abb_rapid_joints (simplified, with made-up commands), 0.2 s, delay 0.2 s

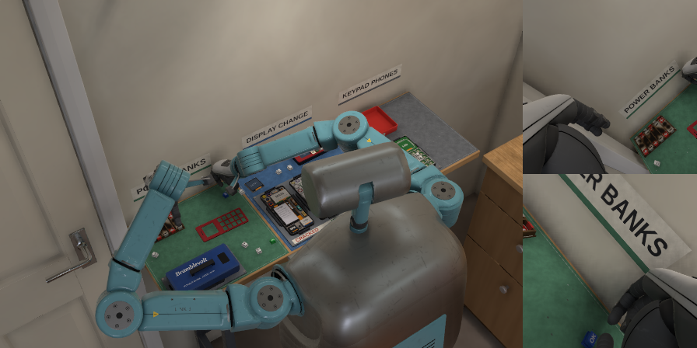R joints 100 1 -111 68 60 -52 73, 615 49 23, 3 1 -100, 98 20 3, 6, tips 18 32 106, 18 62 108, 6 43 74. L joints 121 69 -67 123 91 -101 52, 413 299 324, 0 0 -100, -100 0 0, 96, tips 15 12 123, 21 -106 124, 4 -106 125. Torso joints 284. Base. Camera -590 612 1551, 58 -33 -74, -53 -84 -4
T_ROB_R: MoveAbsJ [99.7,1.0,-111.1,68.1,60.5,-52.4,73.1], v10, fine, tool0;
T_ROB_R: g_MoveTo 5.6;
T_ROB_R: Set_thumb [17.5,31.9,106.3];
T_ROB_R: Set_index [17.9,61.7,107.6];
T_ROB_R: Set_middle [6.5,43.3,74.2];
T_ROB_L: MoveAbsJ [120.7,69.4,-66.9,122.8,90.8,-100.6,52.4], v10, fine, tool0;
T_ROB_L: g_MoveTo 96.0;
T_ROB_L: Set_thumb [15.2,12.0,123.1];
T_ROB_L: Set_index [21.2,-105.7,124.2];
T_ROB_L: Set_middle [4.1,-106.2,125.3];
Set_torso [284.5];
Set_base [0.0,0.0,0.0];

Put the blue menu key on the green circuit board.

T_ROB_R: MoveAbsJ [99.3,1.2,-111.4,68.4,59.5,-51.9,73.7], v20, fine, tool0;
T_ROB_R: g_MoveTo 6.0;
T_ROB_R: Set_thumb [17.6,31.6,106.3];
T_ROB_R: Set_index [17.5,61.5,107.4];
T_ROB_R: Set_middle [6.4,43.2,73.4];
